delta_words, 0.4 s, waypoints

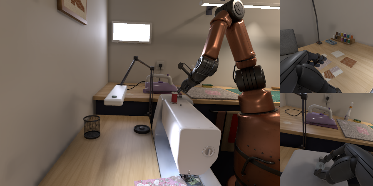R 204 175 823, -53 82 22, 39 1 92, 8, tips 16 24 105, 16 51 106, 5 38 53, -9 36 47. L 359 217 287, -72 68 14, 26 9 96, 81, tips 13 10 103, 18 -89 104, 3 -89 105, -11 -90 102. Camera 1171, 1 22 98, 100 -4 0

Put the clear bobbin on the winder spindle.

R down 10 close 8t501517495i500483493m500500500r500499500 L right 0
